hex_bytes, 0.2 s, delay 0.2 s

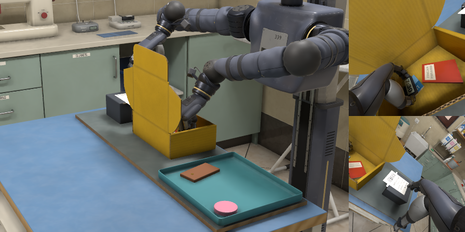R -77 524 1861, 0 100 0, -85 0 -52, 96, tips 15 -12 123, 21 106 124, 4 106 125, -13 107 122, -28 104 102. L 26 642 1552, 0 100 0, 86 0 51, 51, tips 15 -13 124, 24 -79 125, 6 -79 125, -10 -43 56, -22 -42 51. Base. Camera 1562, 0 35 94, 100 -1 0

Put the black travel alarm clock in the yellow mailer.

8008008008008008000008008008008008008008008008008008008008008008008008008008008008006AE7FE8297F88027C98028007C9804800800800800800800800800800
